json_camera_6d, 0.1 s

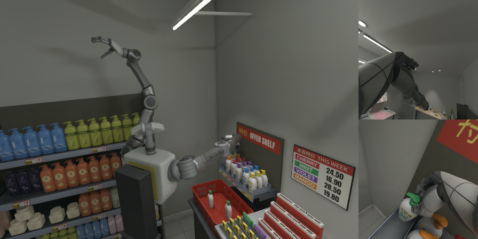R 533 315 1807, 2 89 45, 81 -28 52, 36, tips 14 25 134, 25 78 135, 7 76 136, -11 45 66. L -522 -462 1191, -96 26 -5, 11 58 81, 104, tips 9 10 133, 25 -112 135, 6 -113 135, -11 -113 131. Base. Camera 1855, -7 -97 -25
{"right": {"position": [0.533, 0.315, 1.807], "rotation": [-0.588, -0.358, 0.726, 0.809, -0.280, 0.517], "gripper": 0.036, "thumb": [0.014, 0.025, 0.134], "index": [0.025, 0.078, 0.135], "middle": [0.007, 0.076, 0.136], "ring": [-0.011, 0.045, 0.066]}, "left": {"position": [-0.522, -0.462, 1.191], "rotation": [-0.240, -0.773, 0.587, 0.113, 0.579, 0.808], "gripper": 0.104, "thumb": [0.009, 0.010, 0.133], "index": [0.025, -0.112, 0.135], "middle": [0.006, -0.113, 0.135], "ring": [-0.011, -0.113, 0.131]}, "base": [0.000, 0.000, 0.000]}

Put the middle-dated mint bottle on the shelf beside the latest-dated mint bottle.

{"right": {"position": [0.533, 0.287, 1.809], "rotation": [-0.588, -0.357, 0.726, 0.809, -0.280, 0.517], "gripper": 0.035, "thumb": [0.014, 0.026, 0.135], "index": [0.025, 0.076, 0.135], "middle": [0.007, 0.077, 0.136], "ring": [-0.011, 0.043, 0.070]}, "left": {"position": [-0.523, -0.462, 1.191], "rotation": [-0.241, -0.772, 0.588, 0.114, 0.579, 0.807], "gripper": 0.104, "thumb": [0.009, 0.010, 0.133], "index": [0.025, -0.112, 0.135], "middle": [0.006, -0.113, 0.135], "ring": [-0.011, -0.113, 0.131]}, "base": [0.000, 0.000, 0.000]}
